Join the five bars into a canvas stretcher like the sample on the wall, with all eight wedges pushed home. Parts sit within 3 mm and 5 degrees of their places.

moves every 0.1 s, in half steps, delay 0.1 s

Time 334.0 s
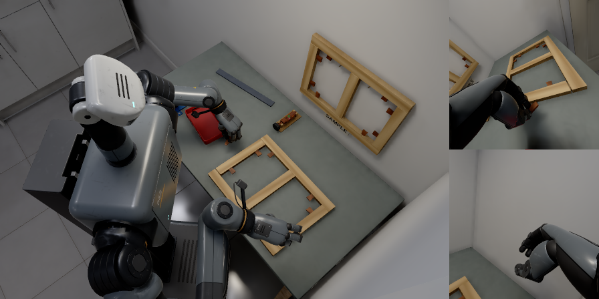C561 R536736315554582519575462446025t517526623i525567624m506568624r487540567e475719233 L496787420499600495419503559002t517463622i524446623m506443624r486457556e395712426

L510500393498526500500
L509504395498526500500e523530497
L510512401498526500500e528536496
L507536419496528499500e539534508
L504560441496528499500e548526522
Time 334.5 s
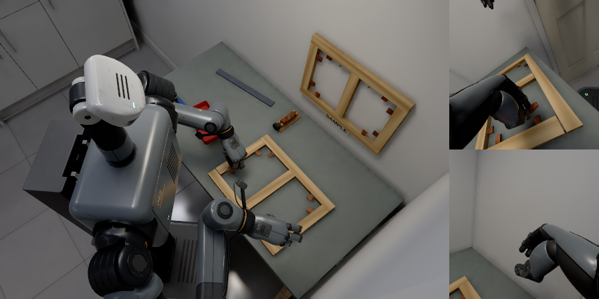C561 R536736315554582519575462446025t517526623i525567624m506568624r487540567e475719233 L499789391498600494437503577002t517463622i524446623m506443624r486457556e400718426

L502556467499518498500
L500538490500508498500
L500518498
L498506500
hold
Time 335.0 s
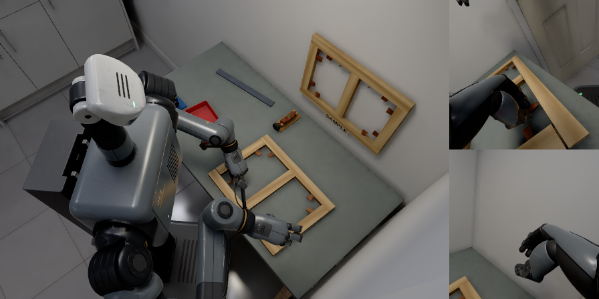C561 R536736315554582519575462446025t517526623i525567624m506568624r487540567e475719233 L500800385499600494446504584002t517463622i524446623m506443624r486457556e408723428

hold
hold
L499504498500506498500
L497508495501512494500
hold
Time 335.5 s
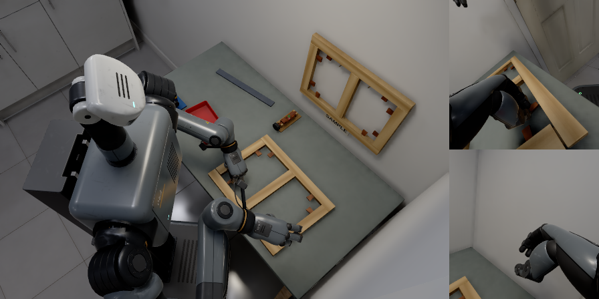C561 R536736315554582519575462446025t517526623i525567624m506568624r487540567e475719233 L499801384500600494449505586002t517463622i524446623m506443624r486457556e408723429

hold
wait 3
L497500497502500500500
L495502495502498499500
L495502495
L497502497
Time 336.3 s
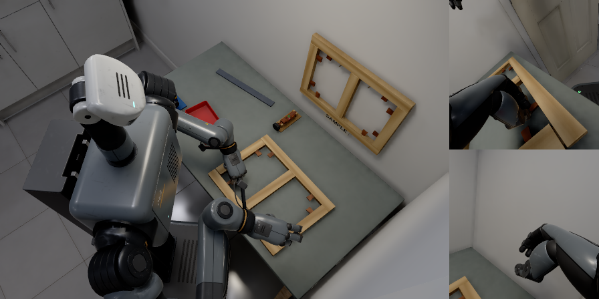C561 R536736315554582519575462446025t517526623i525567624m506568624r487540567e475719233 L499801384501600496450504587002t517463622i524446623m506443624r486457556e408723429

L496502499
L496502499
L497500497502500499500
L495498495505500495500
L493498494506500493500
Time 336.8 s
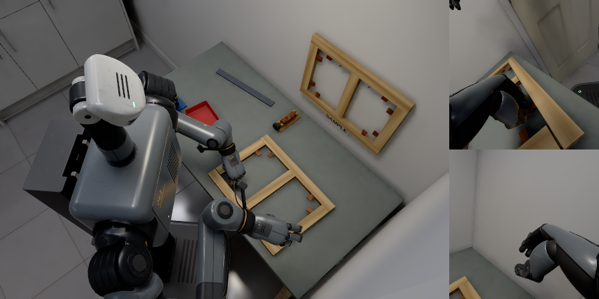C561 R536736315554582519575462446025t517526623i525567624m506568624r487540567e475719233 L498802383502600496450504587002t517463622i524446623m506443624r486457556e407723428

L493498494506500493500
L497498497503500495500
hold
hold
hold
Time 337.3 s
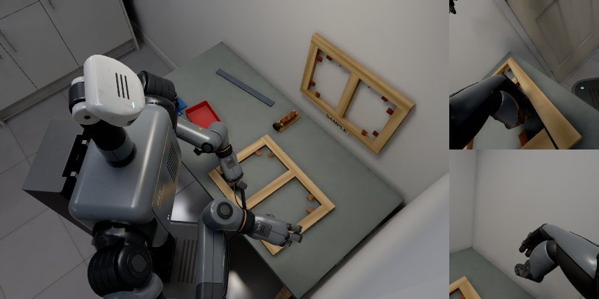C561 R536736315554582519575462446025t517526623i525567624m506568624r487540567e475719233 L497801382507600500450503587002t517463622i524446623m506443624r486457556e404722426

hold
hold
hold
L498502500
Lt501496499i500501500
hold
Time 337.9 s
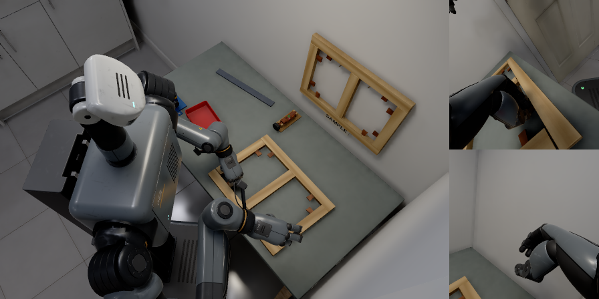C561 R536736315554582519575462446025t517526623i525567624m506568624r487540567e475719233 L497801382507600500450503587002t517463622i524446623m506443624r486457556e404722426

hold
L498502500
L496502499
L495500497500498500500
L495500497t500495499
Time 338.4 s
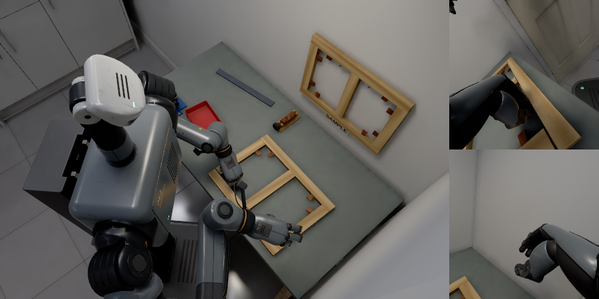C561 R536736315554582519575462446025t517526623i525567624m506568624r487540567e475719233 L496801382507600500450503586002t517463622i524447623m506444624r486457556e403722426

Lt500497499i500498500m500501499r500501502
Lt500502501i501494501m500497500r500502506
Lt500505501i501492501m500495500r500501507
L500500500i501493501m500495501r500500507
Lr500501505
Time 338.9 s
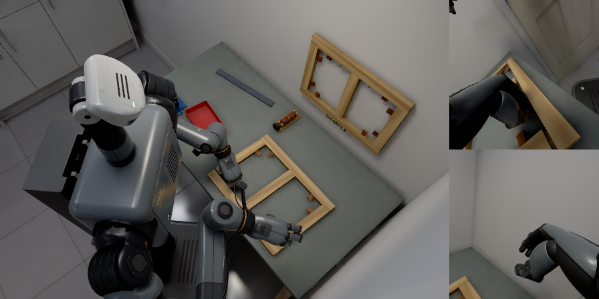C561 R536736315554582519575462446025t517526623i525567624m506568624r487540567e475719233 L496801382507600500449503586009t517466623i525440624m506440624r487459563e403721425

Lt500503500i500497500m500497500
Lt500504500i500497500m500497500
Li500497500m500497500
hold
L500498500t500503500i500497500m500497500
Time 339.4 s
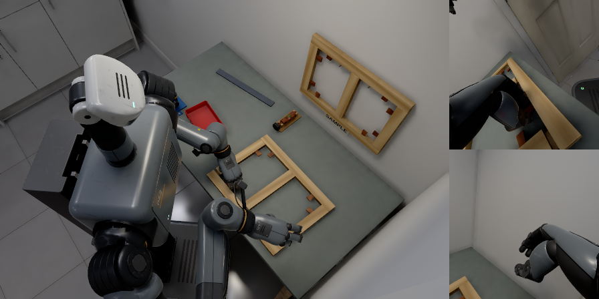C561 R536736315554582519575462446025t517526623i525567624m506568624r487540567e475719233 L496801382507600500449503586019t517471623i525435624m506435625r487460566e403721425

L500488500t500503500i500497500m500497500
L500478500t500503500
L500474500
L500476500
L500484500
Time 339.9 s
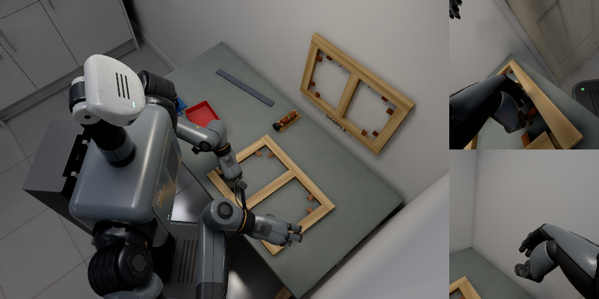C561 R536736315554582519575462446025t517526623i525567624m506568624r487540567e475719233 L496797382507600500449503586025t517474623i525432624m506432625r487460566e402720426

hold
hold
hold
Le508496516
L500500500502500500500e524478551
L501500502e541464576
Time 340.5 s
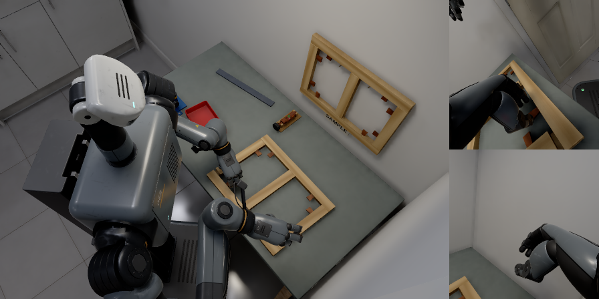C561 R536736315554582519575462446025t517526623i525567624m506568624r487540567e475719233 L496795382507600500449503586026t517474623i525432624m506432625r487460566e402719427

Le551458578
L500502502e555458571
L500502502e553460560
L500500502500498500500e553462552
L500500502e553464546
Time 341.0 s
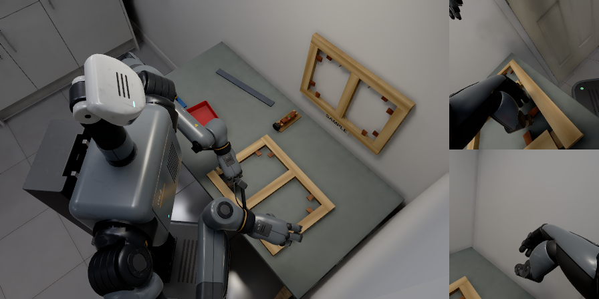C561 R536736316554582519575462446025t517526623i525567624m506568624r487540567e475719232 L496795382507600501450503586026t517474623i525432624m506432625r487460566e415708447

L500500502e553466538
L501500504e550468531
L501500504500500498500e547470526
Le535480517
hold
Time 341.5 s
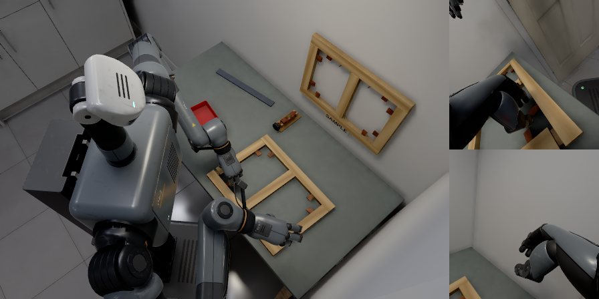C561 R536736315554582519575462446025t517526623i525567624m506568624r487540567e475719233 L496795382507600500450503586026t517474623i525432624m506432625r487460566e429699456

hold
hold
Le517492506
L502500500e534484512
L501500502500498500500e542480512
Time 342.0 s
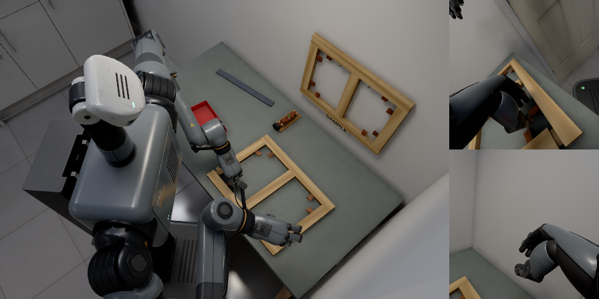C561 R536736315554582519575462446025t517526623i525567624m506568624r487540567e475719233 L496795382507600500450503586026t517474623i525432624m506432625r487460566e432698458

L502500500e540480512
L502500500e537484509
L502500500500500500500e535486507
Le535484507
L501500502e532484506
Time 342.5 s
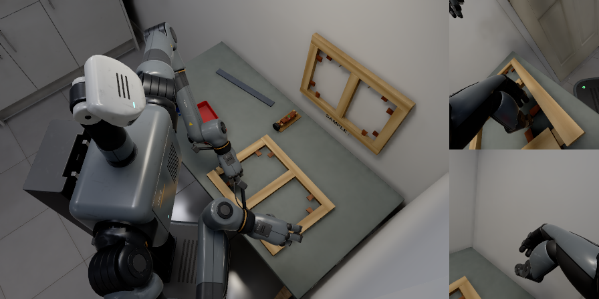C561 R536736315554582519575462446025t517526623i525567624m506568624r487540567e475719233 L496795382506600501449503586026t517474623i525432624m506432625r487460566e443693461

L501500502500500498500e528488503
L500498500499494498500t500505500i500495500m500495500e518490502
L499498498498480501500t500510500i501490500m500490500e490504500
L497500497498470501500t500515500i501485500m500485500
L495500497498466501500t500517500i502483500m500483500
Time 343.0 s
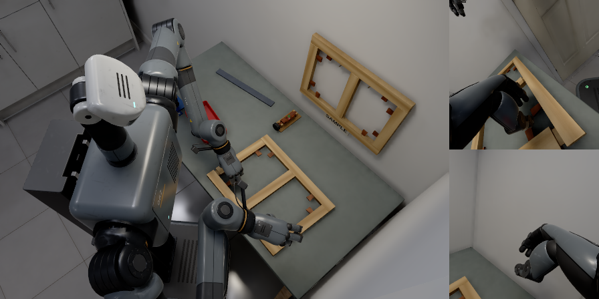C561 R536736315554582519575463446025t517526623i525567624m506568624r487540567e475719233 L496795382506600501444503583035t517479623i526427624m506427625r487460566e447691461

L497500497498468500500t500518500i502483500m500483500
L499500498498468500500t500512500i501489500
L499500498498466500500e466520489
L499500498500466500500
L499500498500468500500
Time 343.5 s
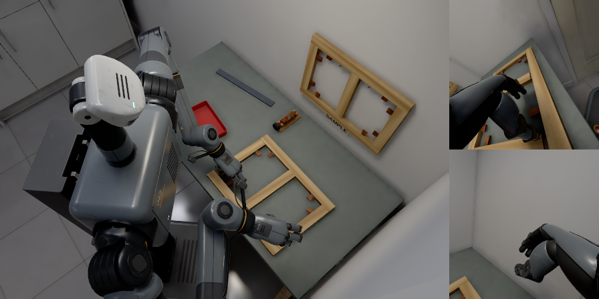C561 R536736315554582519575462446025t517526623i525567624m506568624r487540567e475719233 L495795381505600500421504561078t517500623i528406625m506406625r487460566e436697459

L497500497498468501500
L497500497498468500500
L497500497500466500500
L497500497500466500500
L497500497500468500500
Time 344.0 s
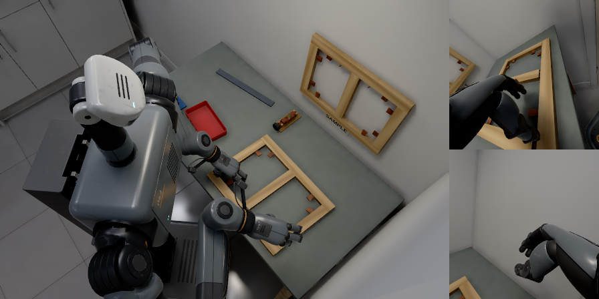C561 R536736315554582519575462446025t517526623i525567624m506568624r487540567e475719233 L494796381504600500405504532079t517501623i528406625m506406625r487460566e426703454

L497500497500468502500
L499500498500466502500
L499500498498466500500
L497500497500468500500
L497500497500468500500
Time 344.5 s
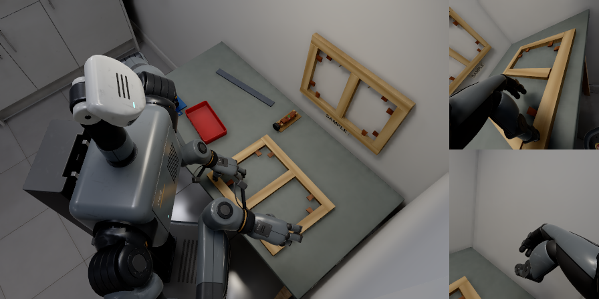C561 R536736315554582519575463446025t517526623i525567624m506568624r487540567e475719233 L494796381503600499400503500079t517501623i528406625m506406625r487460566e417711446

L497500497500468500500e478526466
L498500500500468502500
L499500498500468502500
L499500498500466500500
L497500497500466500500
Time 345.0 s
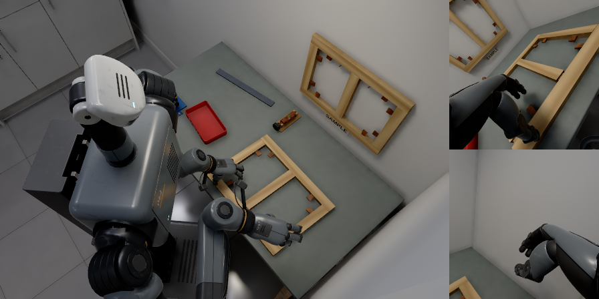C561 R536736315554582519575462446025t517526623i525567624m506568624r487540567e475719233 L493796380502600499405501470079t517501623i528406625m506406625r487460566e410718436

L497500497500468500500
L499500498501468502500e492524459
L499500498501472502500
L500500498500486500500
hold
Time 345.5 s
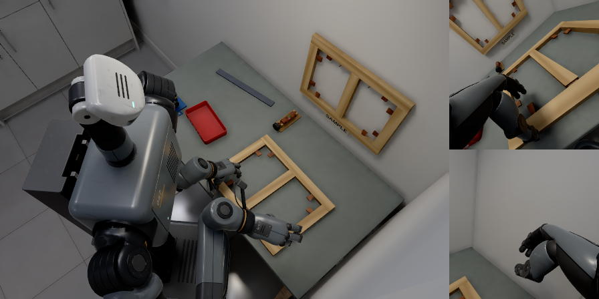C561 R536736315554582519575462446025t517526623i525567624m506568624r487540567e475719233 L492796380501600499419500442079t517501623i528406625m506406625r487460566e406725424

L500500502500500500500
hold
hold
hold
hold
L497508495498500501500
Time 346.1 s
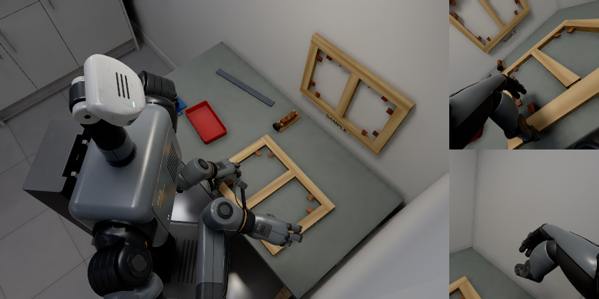C561 R536736315554582519575463446025t517526623i525567624m506568624r487540567e475719233 L493796380501600499419500441079t517501623i528406625m506406625r487460566e406725423

L496516493
L496520493498500501500
L498520493
L499522498
L500522500t500496500i500503500m500503500
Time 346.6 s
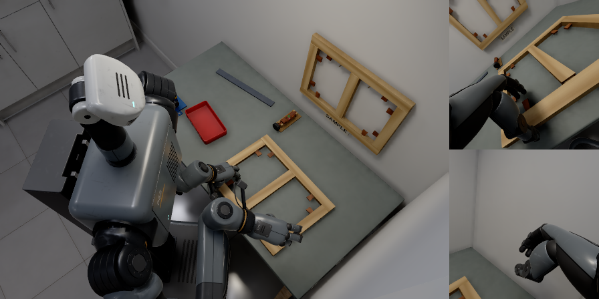C561 R536736315554582519575462446025t517526623i525567624m506568624r487540567e475719232 L492801378500600498419498441079t517501623i528406625m506406625r487460566e406726422

L500516500t500491500i499509500m500508500
L500508500t500487500i499512500m500512500
Lt500488500i499512500m500512500
L498502500t500502500i499511500m500512500
L497500497t500493500i500503500m500503499
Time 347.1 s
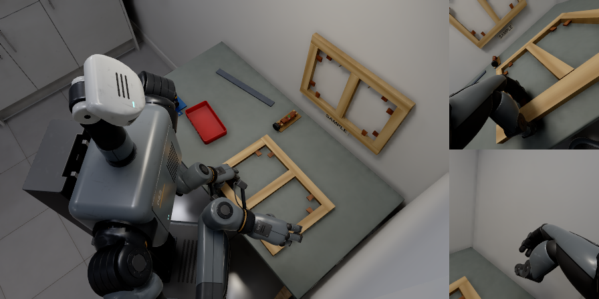C561 R536736315554582519575462446025t517526623i525567624m506568624r487540567e475719232 L492803378500600498419499441054t517489624i527419625m506418625r487460566e407727422

L495500497t501478497i500507499m500506498r500500497
L495500497t503462492i499511498m500510497
L495500497t503462491i499516497m500515496r500500497
Lt504462490i498521496m500520495r500500497
Li498522496r500500497
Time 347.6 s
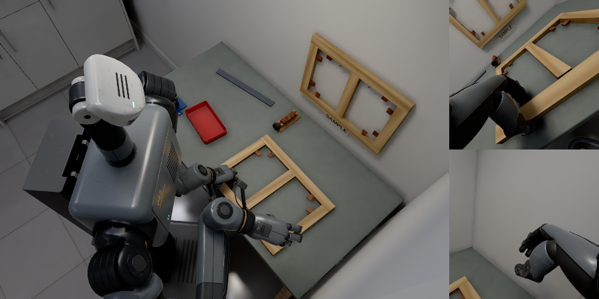C561 R536736315554582519575462446025t517526623i525567624m506568624r487540567e475719233 L491804377500600498419498441050t516486623i527419625m506419624r487460563e406727421

Li499516497m500522494r500500497
L500500500500498498500t505473493i500496501m500521495r500500497
Lt504481496i501492502m500517497
Lt504489498i501489502m500513498r500499497
Lt502500501i501493502m500512500r500500507
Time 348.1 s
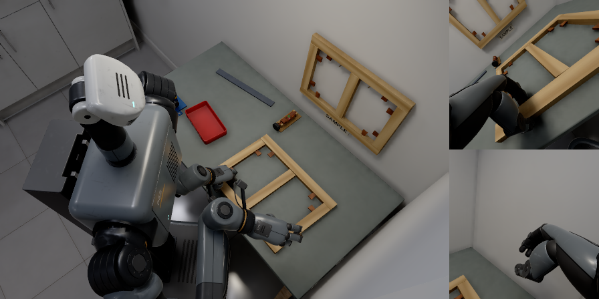C561 R536736315554582519575462446025t517526623i525567624m506568624r487540567e475719233 L490803377501600498419499441043t516481623i526430624m506414625r487460559e406727421

Li500496501m500514499r500500508
Lm500515498
Lt502494500m500514498r500500503
Lt502492500m500514498
Lt502490499m500514497
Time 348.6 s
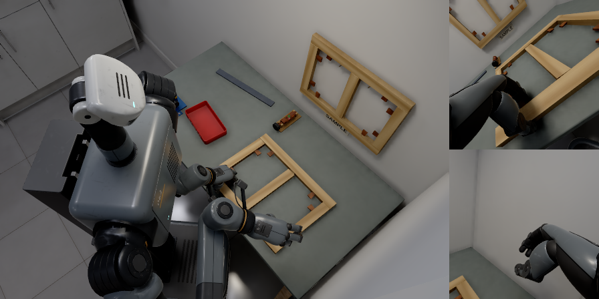C561 R536736315554582519575463446025t517526623i525567624m506568624r487540567e475719232 L491803377501600498419499441050t516489624i526424625m506420626r487460566e406727421

Lt502488499m500514497
Lt501486498m500514496
Lt501484498i500502499m500514496
Lt501483498m500515496
Lt502482498i500502499
Lt502480498i500502500m500516495
Lt502479497i500502500
Lt502477497m500517494
Lt502476497i500502500
Lt502475496m500518494
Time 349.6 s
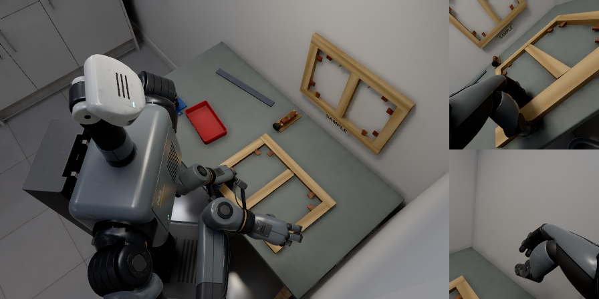C561 R536736315554582519575462446025t517526623i525567624m506568624r487540567e475719232 L491803377501600498419499441049t516488624i526425624m506421625r487460567e406727421

Lt502474496m500519494
Lt503473496m500520494
L501500502t503473495m500521494
Lt503472495m500522494
Lt503471495i500500501m500523494
Lt503470494m500524493
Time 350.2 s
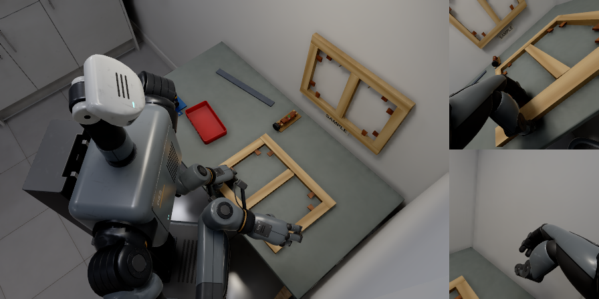C561 R536736315554582519575462446025t517526623i525567624m506568624r487540567e475719232 L491803377501600498419499441047t516487624i526426624m506420625r487460567e406727421

Lt504469494
Lm500526492
Lt504468493i500500499m500527491
Lt504467493m500528491
Lt504467492m500529490
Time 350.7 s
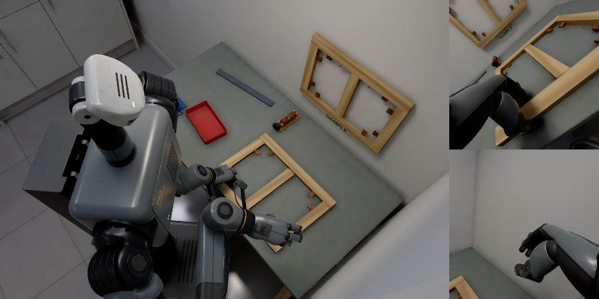C561 R536736315554582519575462446025t517526623i525567624m506568624r487540567e475719232 L491803377501600498419499441047t516486624i526426625m506420625r487460567e406727421

Lt504466492i500499500m500530490
Lt504465491m500530489
Lm500531489
Lt504464491m500532488
Lt504464490m500533487
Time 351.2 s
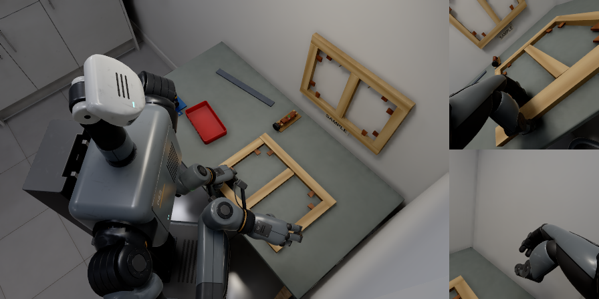C561 R536736315554582519575462446025t517526623i525567624m506568624r487540567e475719232 L491803377501600498419499441047t517486624i526425625m506419625r487460567e406727421

Lm500534487
hold
Lm500534486
hold
Lt503464489
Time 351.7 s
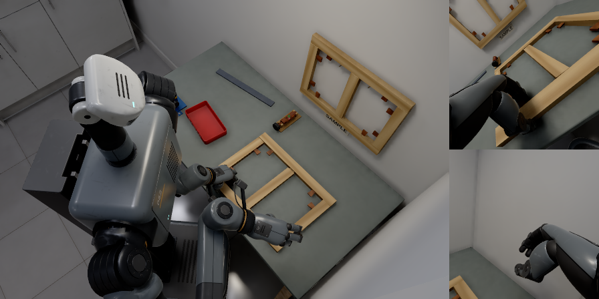C561 R536736315554582519575462446025t517526623i525567624m506568624r487540567e475719232 L491803377501600498419499441047t517485624i526425625m506420625r487460567e406727421

Lt503463489
Lm500534485
hold
hold
Lt503464490
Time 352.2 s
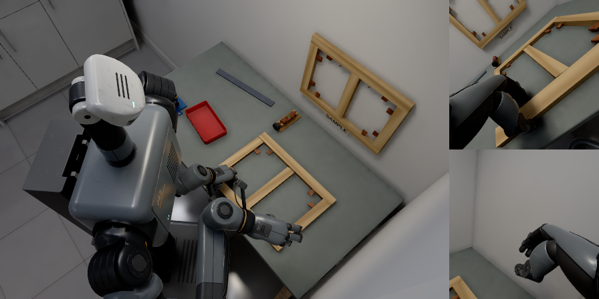C561 R536736315554582519575462446025t517526623i525567624m506568624r487540567e475719232 L491803377501600498419499441047t517486624i526425625m506420625r487460567e406727421

Lm500534486
hold
L501500502t502464490
L505500505
L508500508500496500500
L510500509
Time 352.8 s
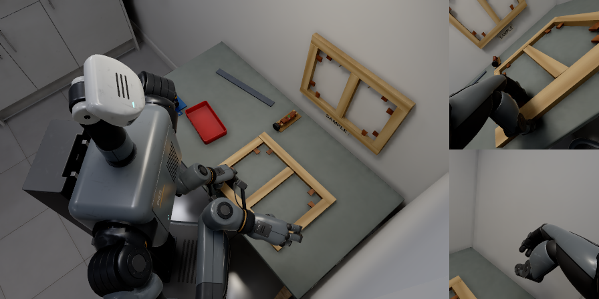C561 R536736315554582519575462446025t517526623i525567624m506568624r487540567e475719232 L491803378501600498420499441047t516486624i526425625m506420625r487460567e406727421

L508500508t503464491
L509500506
L507500506500496500500
Lt503466491m500533486
Lt503471493i501493500m500528488
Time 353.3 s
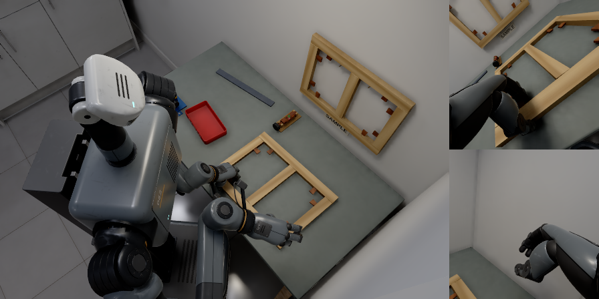C561 R536736315554582519575462446025t517526623i525567624m506568624r487540567e475719232 L493803380501600498421499439047t515486624i526425625m506420625r487460567e407727421

Lt503474495i501489500m500525489
Lt503475495i501488500m500524490
L500500500t503475496i500496500m500523491
Lt503476496i500501500m500522492
Lt503476497m500521492
Lt503477497m500520493
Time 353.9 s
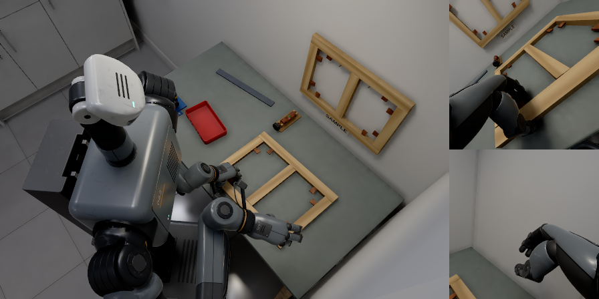C561 R536736315554582519575462446025t517526623i525567624m506568624r487540567e475719232 L493804380501600498421499439054t516488623i527414625m506421623r487460567e407727421

Li500501500m500519494
Lt503477497m500517494
Lt503478498m500516495
Lm500515496
Lt503479498m500515496
Lt503480498m500514497
Lt503481498m500513497
Lm500512497
Lt502482498m500512497
Lt502483498m500511498
Lt502484498m500511498
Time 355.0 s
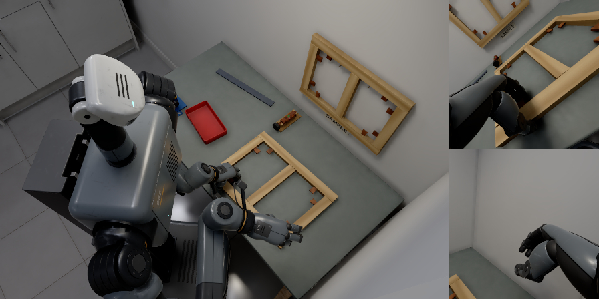C561 R536736315554582519575462446025t517526623i525567624m506568624r487540567e475719233 L493803380501600498421499439053t517488624i527416625m506420624r487460567e407727421

Lt503485498m500510498
Lm500510498
Lt502487499m500509498
Lt502488499
Lt502489499m500509498
Lt502490499m500508499
Lt502491499
Lm500507499
Lt502492499
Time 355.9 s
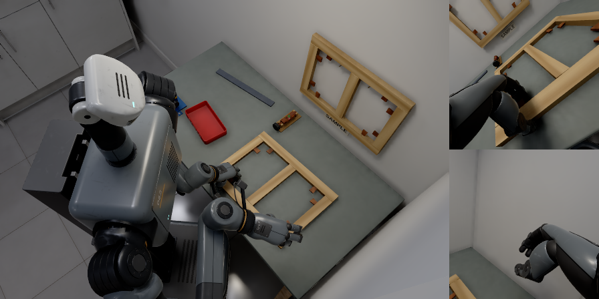C561 R536736315554582519575462446025t517526623i525567624m506568624r487540567e475719233 L493803380501600498421499439053t517487624i527416625m506418624r487460567e407727421

Lt502493499m500506499
Lt502494500
L500500500500500500500m500505499
Lt501495500
Lm500504499
Lt501496499
Lt501495499i500501500m500505499
Lt501500500i500497500m500499500
Lt501501500
Lt501502500m500498500
Lt500502500m500498500
